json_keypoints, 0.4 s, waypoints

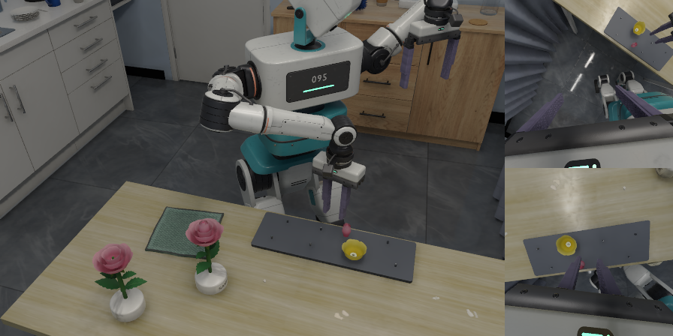R 412 -74 133, 0 -1 -100, -84 -54 0, 38. L 270 272 398, 0 0 -100, 0 -100 0, 128. Base. Camera 1239 -588 994, -76 26 -59, 35 94 -4
{"right": {"points": [411.9, -73.6, 253.4, 436.6, -58.7, 133.4, 388.0, -90.1, 133.4]}, "left": {"points": [270.4, 271.5, 517.8, 270.5, 197.7, 397.7, 270.4, 345.7, 397.9]}, "base": [0.0, 0.0, 0.000]}

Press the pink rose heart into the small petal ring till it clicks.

{"right": {"points": [402.0, -22.4, 202.6, 426.7, -6.6, 82.7, 377.8, -37.6, 82.5]}, "left": {"points": [270.4, 271.7, 517.7, 270.5, 197.7, 397.7, 270.4, 345.7, 397.7]}, "base": [-0.1, 0.1, 0.000]}
